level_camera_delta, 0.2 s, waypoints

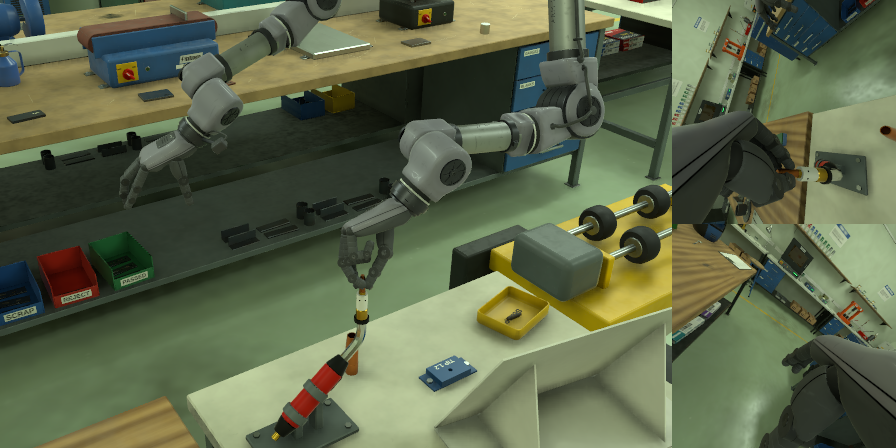R -340 671 1287, -15 99 0, -93 -15 -33, 96, tips 15 -12 123, 26 105 124, 5 106 125, -16 106 122, -40 102 103. L 46 656 986, -8 90 -43, 98 0 -18, 0, tips 15 -40 123, 21 -57 125, 5 -48 122, -11 -40 62, -27 -38 56. Camera 1685, 0 49 87, 100 0 0

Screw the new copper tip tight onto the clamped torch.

R500500500 L499501499500550499500t507464480i498524489m500510494r500500497l500500499
